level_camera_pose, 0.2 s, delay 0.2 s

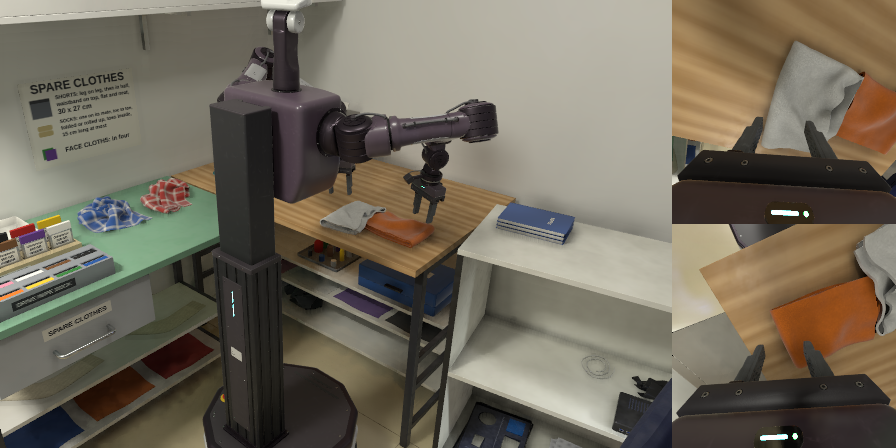R 296 753 1645, -8 99 10, -55 -13 83, 55. L 30 755 1844, 9 100 -3, 91 -10 -39, 60. Base. Camera 1661, 1 43 90, 100 -2 0
R574688661492599510445487583055 L508689711509600497591490461060 B500500500

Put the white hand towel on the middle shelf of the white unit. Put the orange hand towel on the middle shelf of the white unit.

R576692663490599509427486567058 L508691716511599492579487441060
